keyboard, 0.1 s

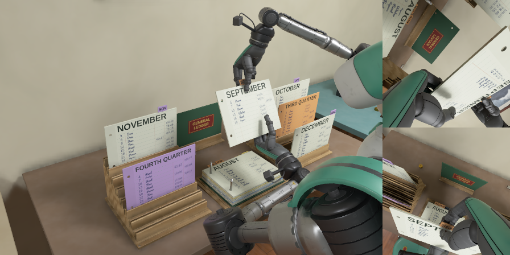R 174 383 960, 2 81 -58, -48 52 71, 0, tips 14 39 123, 22 52 125, 6 53 125, -10 43 56, -22 42 51. L 239 478 930, -12 -83 54, 50 -52 -69, 20, tips 15 -29 124, 21 -63 126, 4 -64 125, -13 -64 122, -27 -67 110. Base. Camera 738, 1 48 88, 100 -2 0

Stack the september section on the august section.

L> a1 r2 w2 x8 thumb 0 -2 0 index 0 2 0 middle 0 2 0 ring 0 2 0 little 0 2 0
